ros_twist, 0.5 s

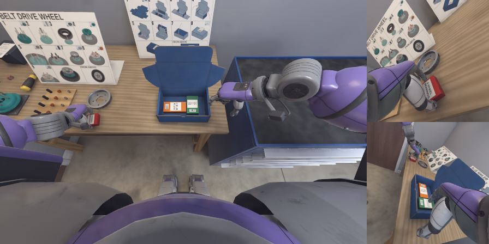R 314 -143 142, 3 5 -100, 47 88 6, 49, tips 15 3 124, 15 91 125, 6 43 74, -10 40 66. L 326 435 17, 2 14 -99, -98 -20 -5, 34, tips 15 -13 124, 15 -81 125, 6 -44 69, -10 -40 61. Base. Head 0 66. Camera 81 0 537, 41 0 -91, 0 -100 0

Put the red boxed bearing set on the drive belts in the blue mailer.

right_twist: {linear: {x: 0.000, y: 0.000, z: 0.000}, angular: {x: 0.00, y: 0.00, z: 0.00}}
right_gripper: {position: 0.050}
right_thumb: {thumb_x: 0.000, thumb_y: 0.000, thumb_z: 0.000}
right_index: {index_x: 0.000, index_y: 0.000, index_z: 0.000}
right_middle: {middle_x: 0.000, middle_y: 0.000, middle_z: 0.000}
right_ring: {ring_x: 0.000, ring_y: 0.000, ring_z: 0.000}
left_twist: {linear: {x: 0.004, y: -0.029, z: 0.072}, angular: {x: -0.01, y: 0.01, z: -0.02}}
left_gripper: {position: 0.019}
left_thumb: {thumb_x: 0.000, thumb_y: 0.000, thumb_z: 0.000}
left_index: {index_x: 0.000, index_y: 0.000, index_z: 0.000}
left_middle: {middle_x: 0.000, middle_y: 0.000, middle_z: -0.009}
left_ring: {ring_x: 0.000, ring_y: -0.002, ring_z: -0.007}
cmd_vel: {linear: {x: 0.000, y: 0.000}, angular: {z: 0.000}}
head: {pan: 0.00, tilt: 0.00}
